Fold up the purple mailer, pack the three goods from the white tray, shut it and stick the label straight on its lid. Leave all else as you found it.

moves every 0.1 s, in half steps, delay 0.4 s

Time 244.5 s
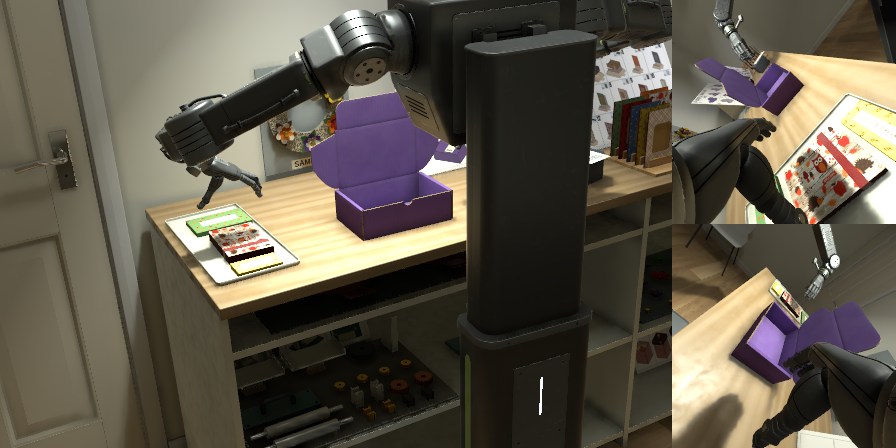C523 R573647703496598517402500479080t513492604i518586605m504587605r489587602l477586587e656577667 L431659658494599513409500458081t513528592i517394593m503393594r489392591l475397573e435595578

L512586503
L508564502
L504548498
L502540498
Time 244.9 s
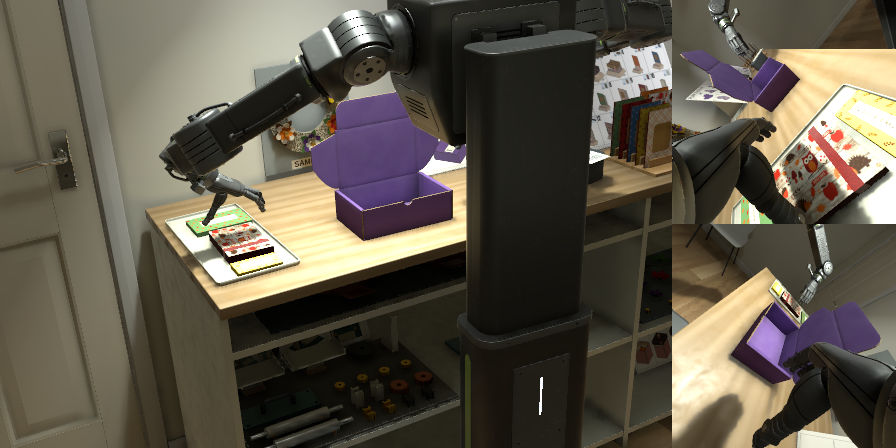C523 R573647703496598517402500479080t513492604i518586605m504587605r489587602l477586587e656577667 L433673659496599513410502457081t513527593i517395593m503394594r489393591l475398574e440603583

L502528498
hold
hold
hold
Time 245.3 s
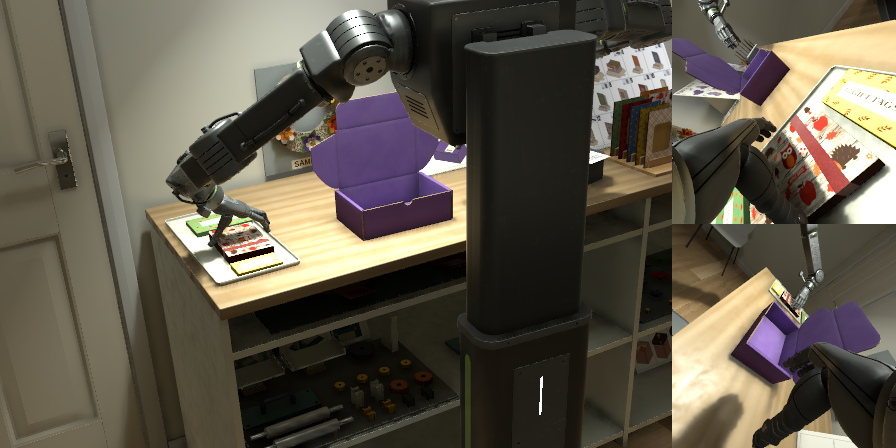C523 R573647703496598517402500479080t513492604i518586605m504587605r489587602l477586587e656577667 L434684659496599513410503457081t513527593i517395593m503394594r489393591l475398574e444608588

Lt501500500i500501501m500502502r500503502l500502502
Lt501500500i500503503m500504504r500505504l501504504
Lr500505504
Li500504503m500505503r500505504l501503503
Li500506504m500505504r500506504l500504503
